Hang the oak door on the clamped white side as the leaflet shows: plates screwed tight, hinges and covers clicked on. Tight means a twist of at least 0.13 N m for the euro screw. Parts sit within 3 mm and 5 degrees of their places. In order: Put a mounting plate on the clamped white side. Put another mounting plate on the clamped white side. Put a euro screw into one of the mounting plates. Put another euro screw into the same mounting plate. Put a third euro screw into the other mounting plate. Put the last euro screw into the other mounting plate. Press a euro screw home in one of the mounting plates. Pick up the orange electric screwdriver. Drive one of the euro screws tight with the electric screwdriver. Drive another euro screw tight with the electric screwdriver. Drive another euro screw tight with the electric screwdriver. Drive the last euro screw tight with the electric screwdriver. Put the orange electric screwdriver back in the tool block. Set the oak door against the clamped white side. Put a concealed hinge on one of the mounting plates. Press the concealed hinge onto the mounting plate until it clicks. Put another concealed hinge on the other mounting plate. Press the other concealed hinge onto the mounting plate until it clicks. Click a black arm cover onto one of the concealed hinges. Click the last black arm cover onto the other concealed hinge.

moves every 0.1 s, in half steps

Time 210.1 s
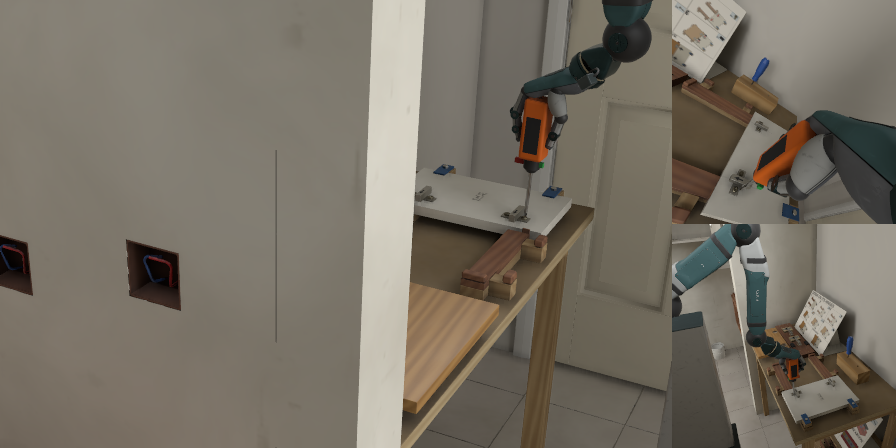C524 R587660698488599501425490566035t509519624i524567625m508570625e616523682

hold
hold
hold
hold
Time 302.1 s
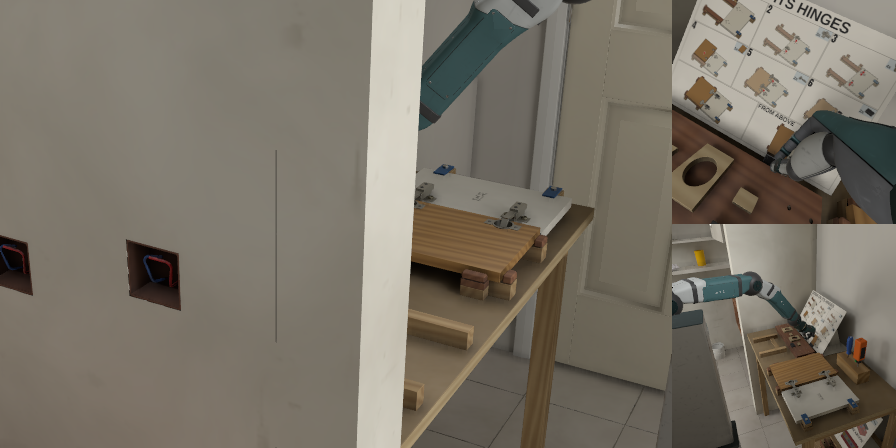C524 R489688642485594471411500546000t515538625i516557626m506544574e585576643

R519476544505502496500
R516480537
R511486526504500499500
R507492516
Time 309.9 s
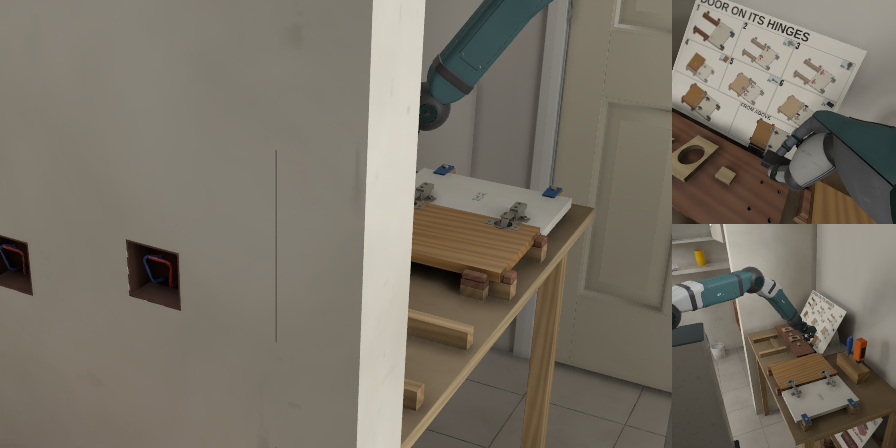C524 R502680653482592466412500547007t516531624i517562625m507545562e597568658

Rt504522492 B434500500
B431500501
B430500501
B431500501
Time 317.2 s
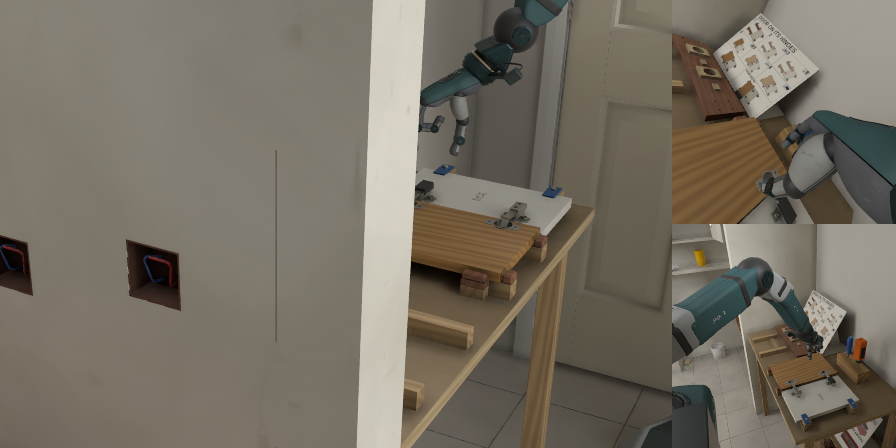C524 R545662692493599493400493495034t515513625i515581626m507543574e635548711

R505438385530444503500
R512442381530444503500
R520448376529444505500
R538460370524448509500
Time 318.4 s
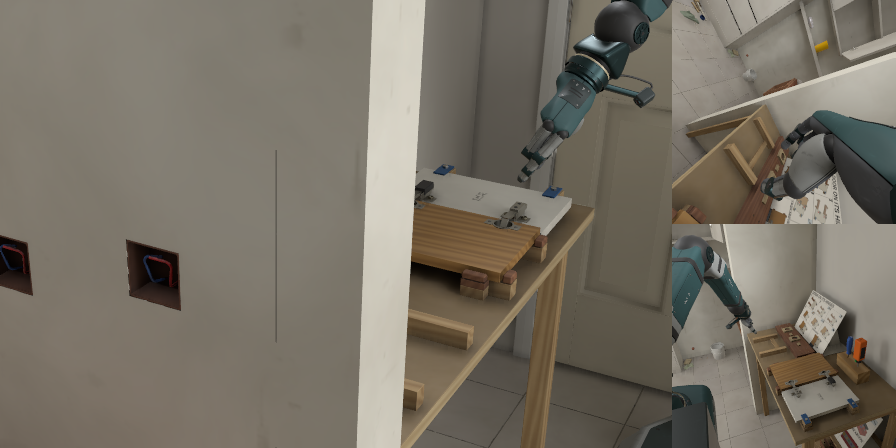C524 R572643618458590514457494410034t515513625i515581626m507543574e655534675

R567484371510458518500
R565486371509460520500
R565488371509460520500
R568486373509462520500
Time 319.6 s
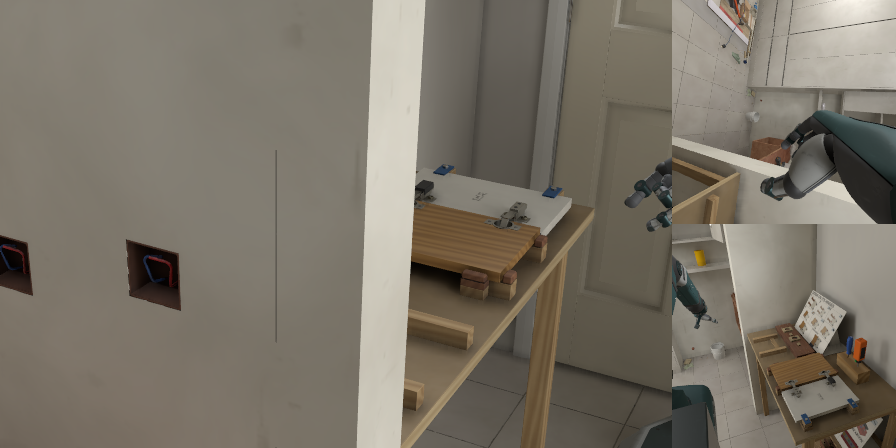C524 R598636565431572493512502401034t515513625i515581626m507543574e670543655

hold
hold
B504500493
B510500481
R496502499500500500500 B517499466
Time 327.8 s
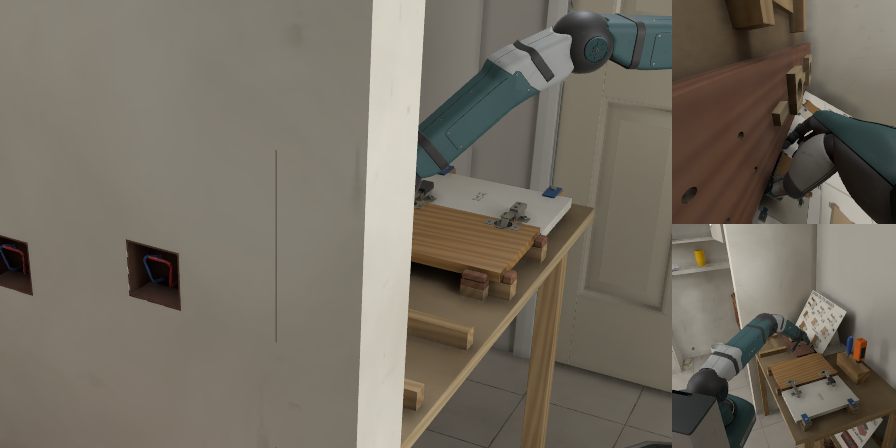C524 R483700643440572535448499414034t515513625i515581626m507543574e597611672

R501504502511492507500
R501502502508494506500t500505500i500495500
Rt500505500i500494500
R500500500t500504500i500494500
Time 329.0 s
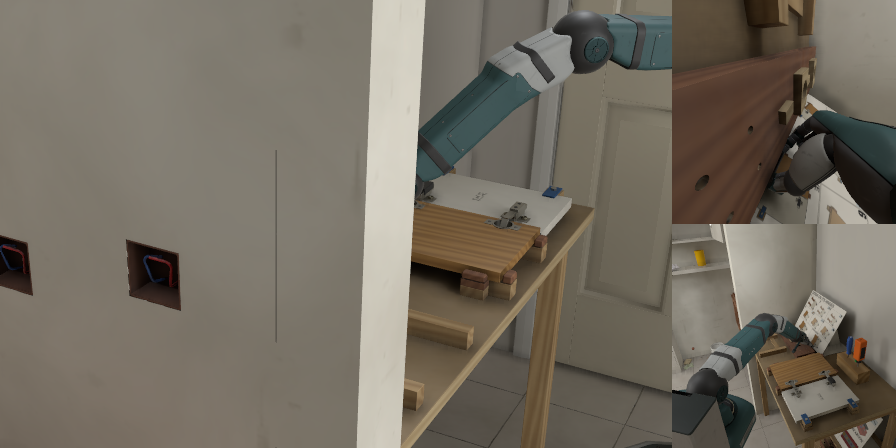C524 R483701644436568536452501412022t515520625i515572625m507543569e597611672

Rm500501498
hold
hold
R502496499
R502492499
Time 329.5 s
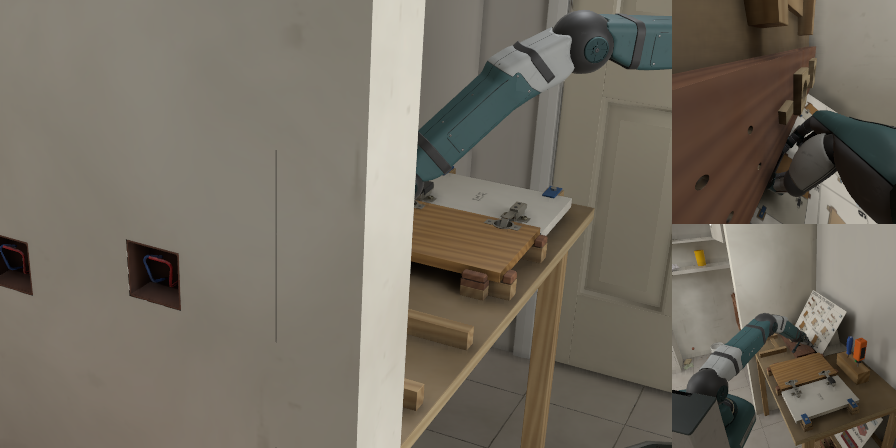C524 R483701644436568536452501412023t515520624i515572625m507544568e597611672

R502484499
R502480499
R501476497
R503474497501500502500
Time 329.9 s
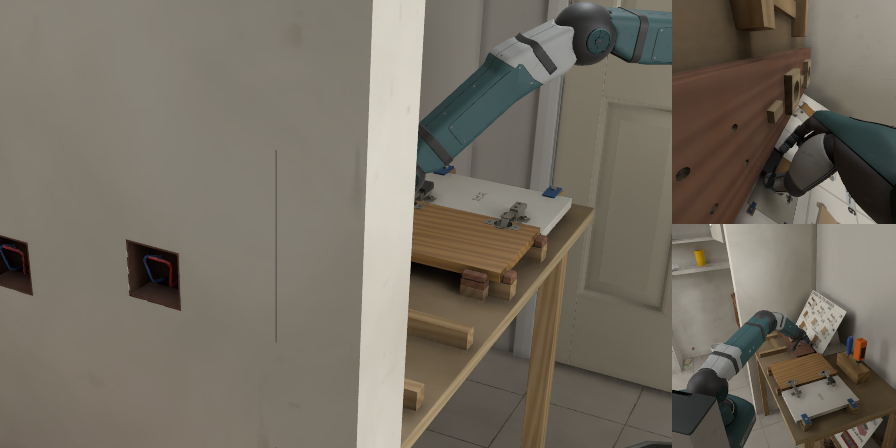C524 R483697643436568536452501412023t515520624i515572625m507544568e598607672

R505474496501498504500
R508476493504496505500
R517484486504492507500
R524490477506490511500
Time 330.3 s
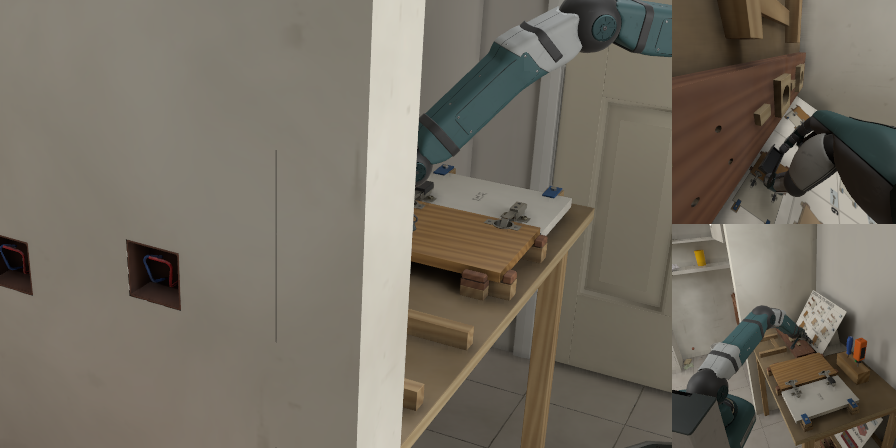C524 R485692642433565536454501411023t515520624i515572625m507544568e599602671

R529500474506488513500
R531506473507488515500
R526508477506490511500
R518506484502494508500
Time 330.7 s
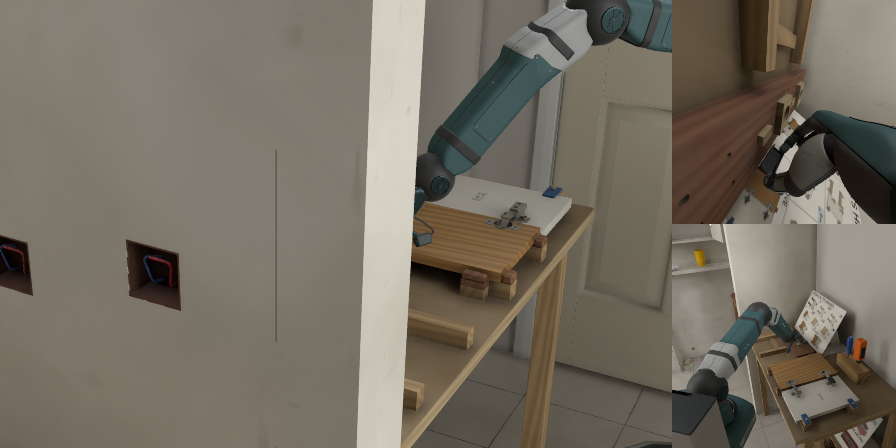C524 R491692637424557533461501408023t515520624i515572625m507544568e601599668

hold
R501502497501498502500
R500500500
R502500499500500500500
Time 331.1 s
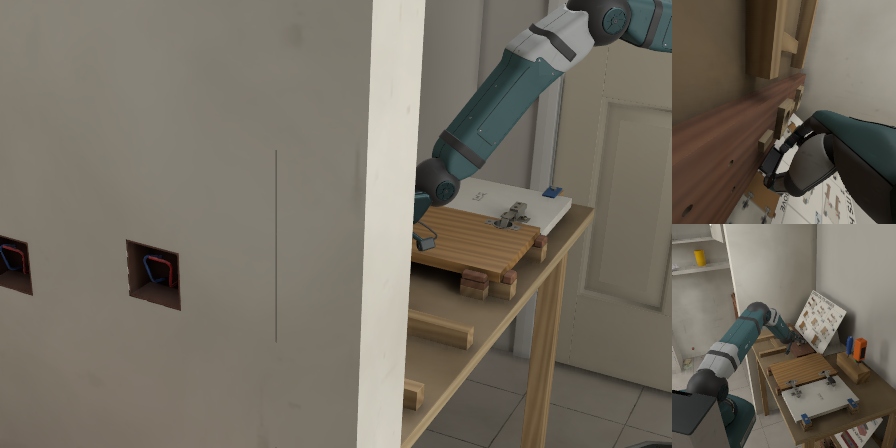C524 R492692635422554532463501407023t515520624i515572625m507544568e601599668

R500498500
hold
hold
hold
hold
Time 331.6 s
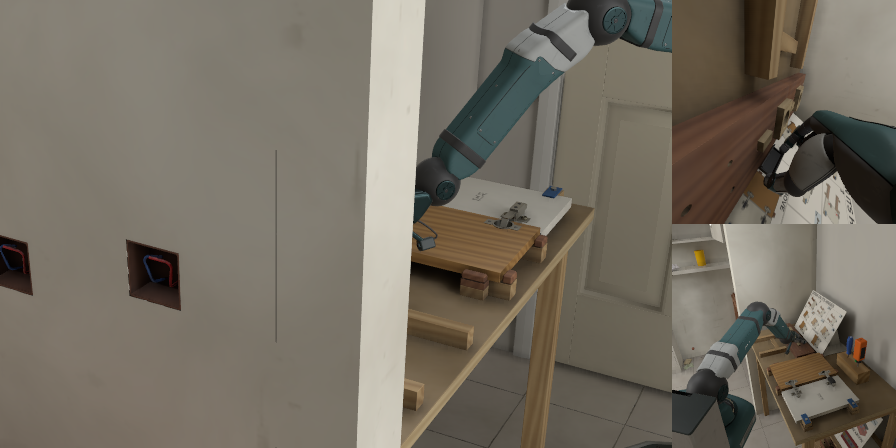C524 R492692635422554532463501407023t515520624i515572625m507544568e601599668

R499504498502498508500
R499510496505494515500
R499512498507494515500
R504510499506496513500
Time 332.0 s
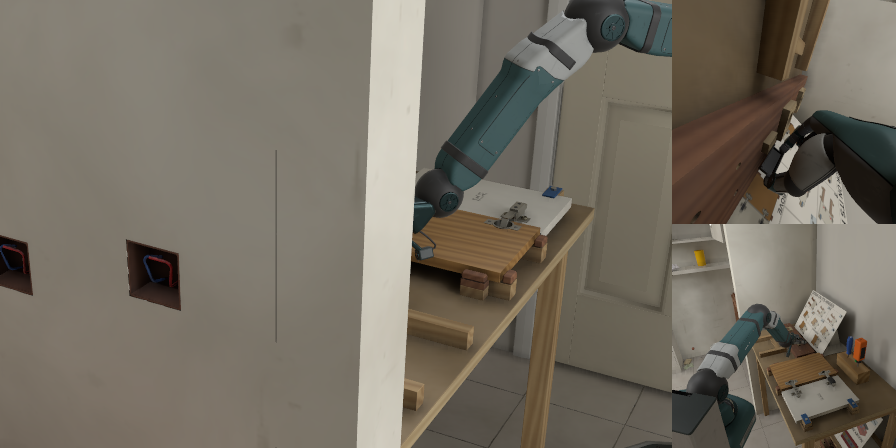C524 R492694635417546531466501406023t515520624i515572625m507544568e601601667

R508504498503496510500
R511504494
R512502492
R514500491500498500500
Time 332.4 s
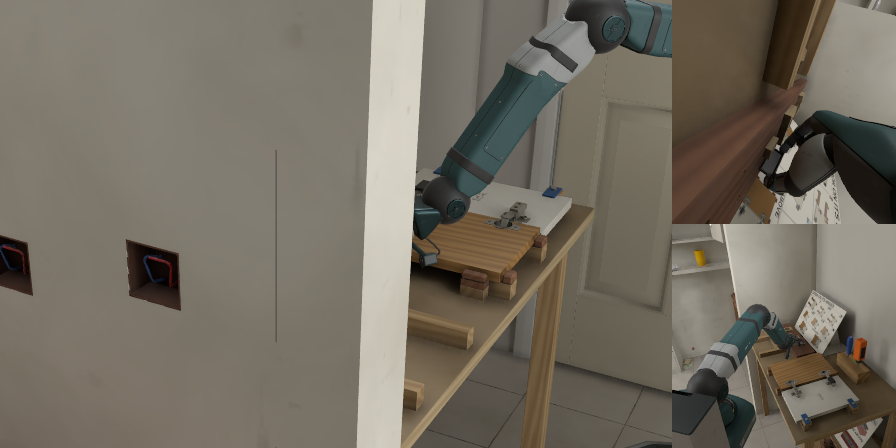C524 R494694633415544530467501405023t515520624i515572625m507544568e601602666

R515498493
R513500494
R507500496
R504500499499500498500i500497500
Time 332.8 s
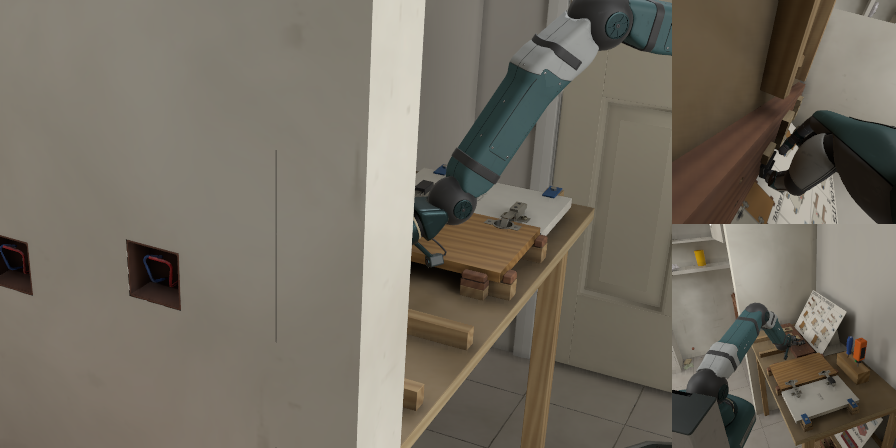C524 R496694632415544529468501405017t515524624i516568625m507544568e601600666

hold
R502500499500500500500t500502501i500498501m499499507
Rt500502501i500497501
Rt500503500i500496500
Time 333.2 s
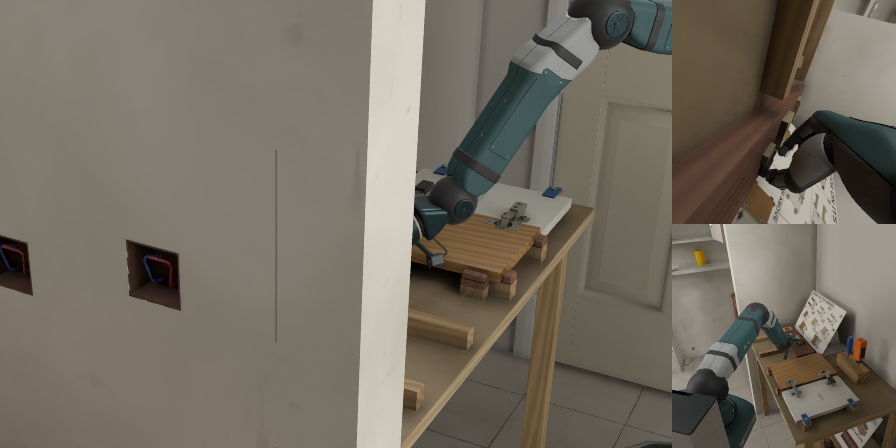C524 R496694632415544529468501405013t515526625i516566626m506543574e602600666

Rt500505500i500494500 B500500500
Rt500505500i500494500
Rt500504500i500495500
Rt500504500i501494500
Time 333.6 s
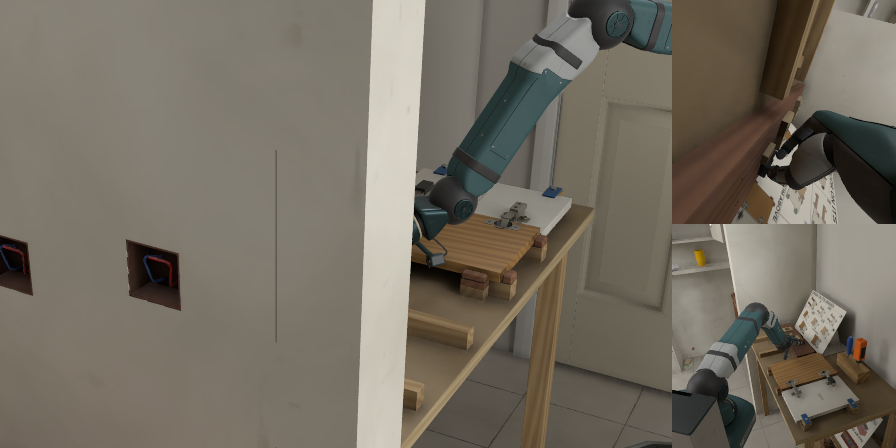C524 R496694632415544529468501405005t516531624i516559626m506543574e602600666

Rt500504500i501494500
Rt500504500i501494500
Rt499505500i500494499
R499498498499500496500t500496500i499506500
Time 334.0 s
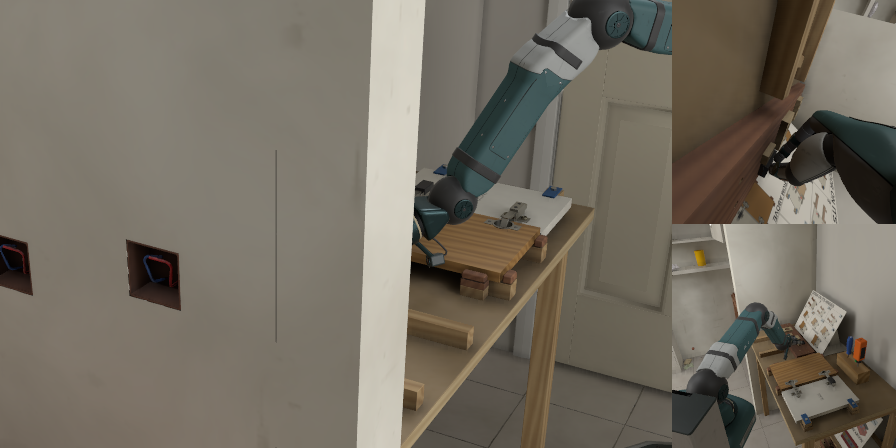C524 R496694632415544529468501405000t515536624i517552626m506543574e602600666

R500494494495504485500t500494500i499511500
R499492490489508474500t500494500i499511500
R496494489488510470500
R492498490489510472500
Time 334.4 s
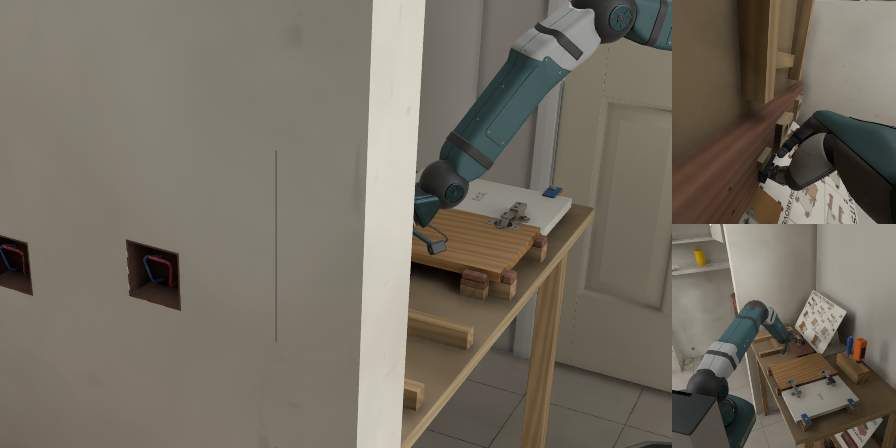C524 R496694630426560530463501407008t515530624i516563625m506543575e602597666

R494502496491508480500
R494504500496506487500
R494504502
R492504502
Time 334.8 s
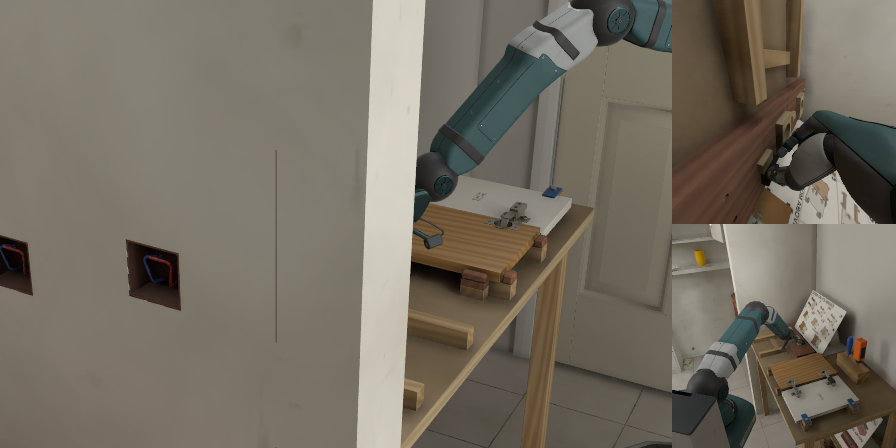C524 R495695630432567531460501408008t515530624i516563625m506543575e602598666

R493504504
R493504504498502501500
R495502504
R496502501
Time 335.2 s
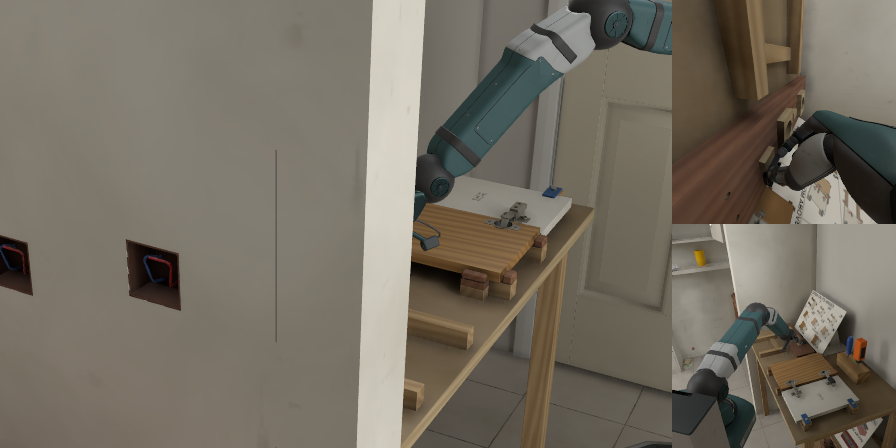C524 R494695631433567531459501409008t515530624i516563625m506543575e601600666

R498500501
R500498500
R506490498
R512476498496502495500
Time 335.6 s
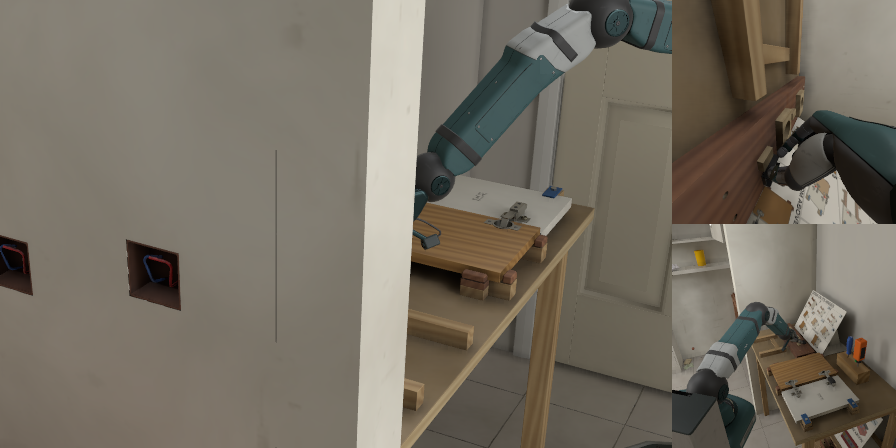C524 R494694630433567531459501409008t515530624i516563625m506543575e601599666

R516452503484516476500
R514442510471532461500
R505456515460544462500
R497478516456548468500
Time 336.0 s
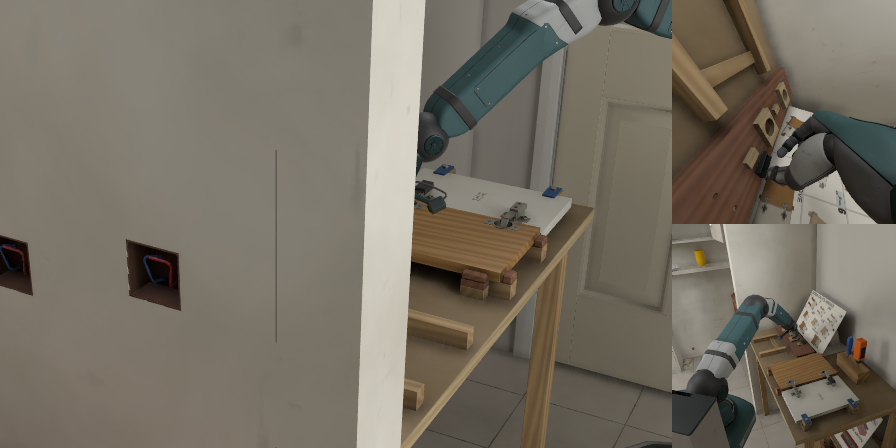C524 R497686633459587526437494422008t515530624i516563625m506543575e604591668

R490490516456550474500
R491494518455550477500
R494496519455552479500
R494498519455552479500
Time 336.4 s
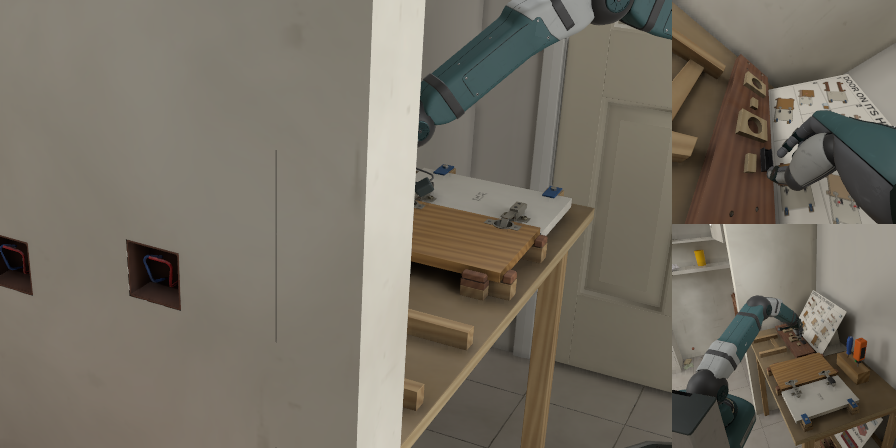C524 R497685635479597510414487450008t515530624i516563625m506543575e602591671

R494498519456554481500
R494498519456554481500
R495498518456554481500
R495500518457554485500
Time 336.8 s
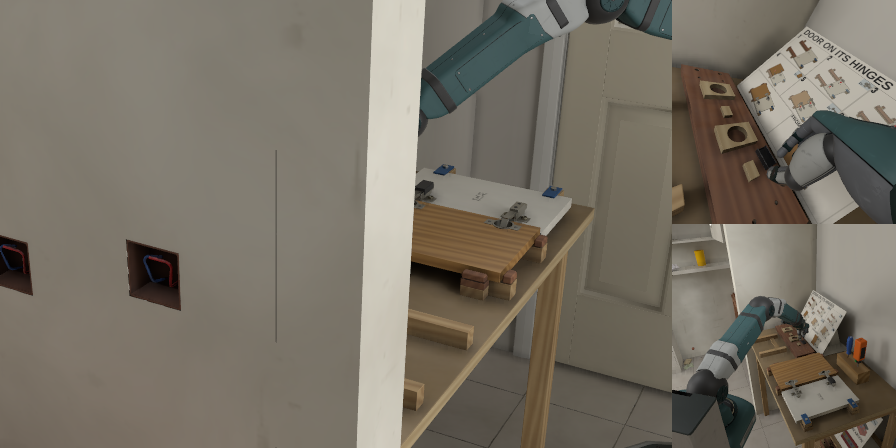C524 R496684638493598479400493497008t515530624i516563625m506543575e601592674

R496504520455552491500
R496506520454552500500
R497510518449548512500
R499516517447544519500
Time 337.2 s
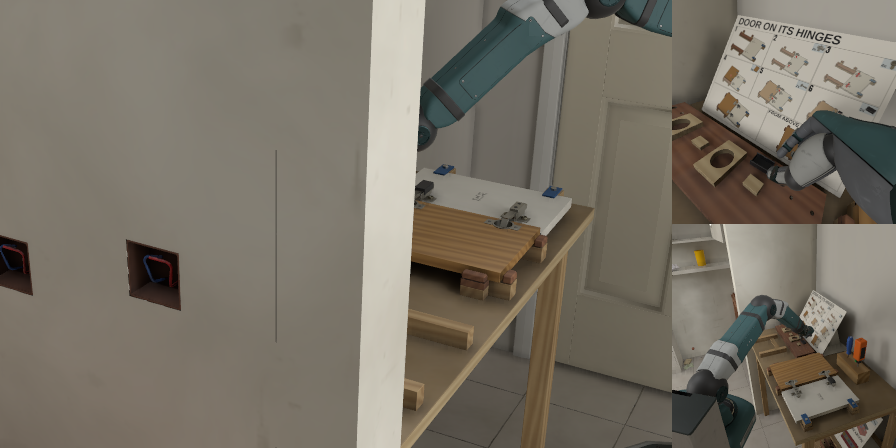C524 R495685640482587454405496531008t515530624i516563625m506543575e601590676

R499518517446540522500
R499518515448534521500
R499512511463522516500
R499508504480510509500
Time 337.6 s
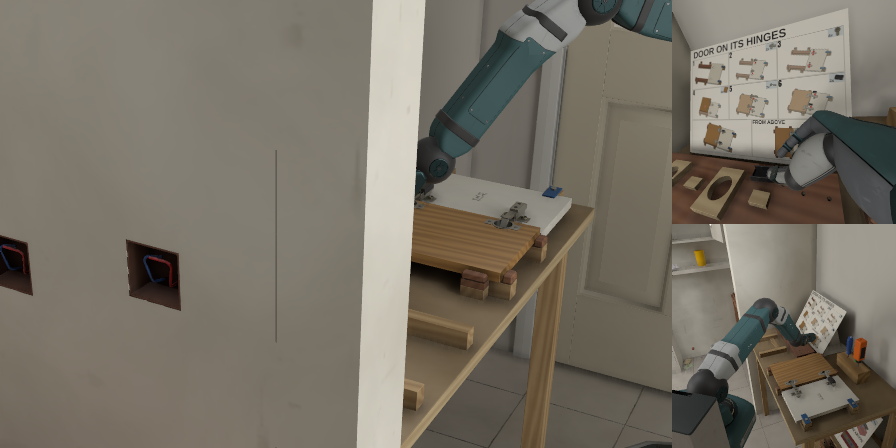C524 R494688642457562434416499554008t515530624i516563625m506543575e600593677

R499502503492504502500
hold
hold
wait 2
R491506486498498501500t500495500i500506500
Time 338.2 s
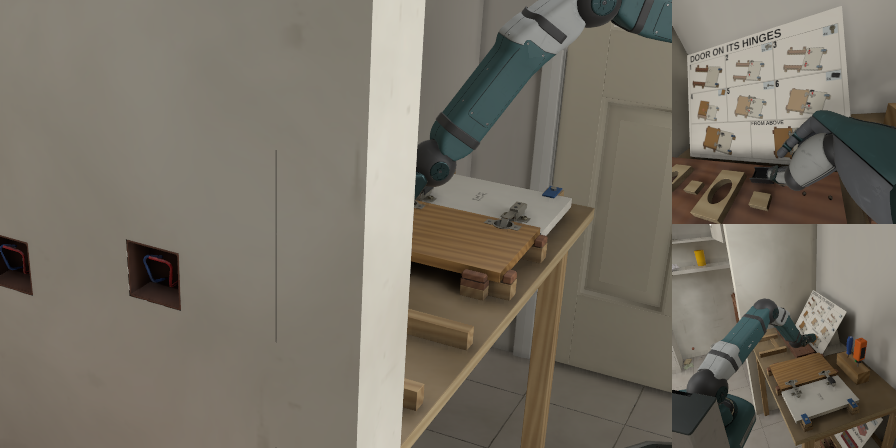C524 R493688643456560433417500555008t515530624i516563625m506543575e600594677

R483514474
R480520471498498501500t500495500
R481520475498498501500i499502500
R487520481t500499500
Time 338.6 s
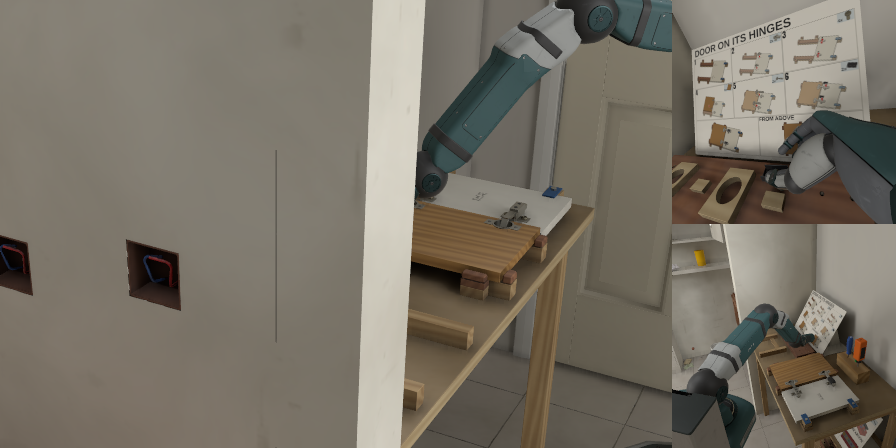C524 R490691637457559432416501554016t515525624i516569625m506543575e598601675

R491522486498500501500
R495520491
R496518495500500500500
R499512498
